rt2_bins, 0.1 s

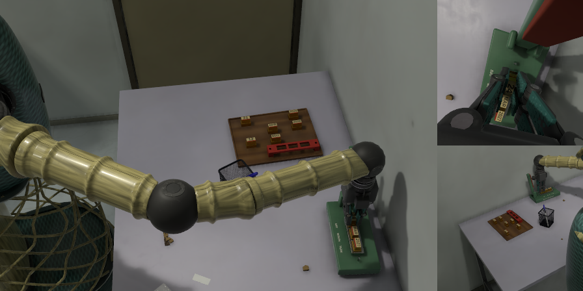R 906 -590 80, 0 0 -100, 95 -32 -1, 14. Base. Camera 334 -1285 1340, 19 63 -75, 94 -34 -5

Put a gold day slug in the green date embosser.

0 128 128 126 128 128 128 255 128 128 128
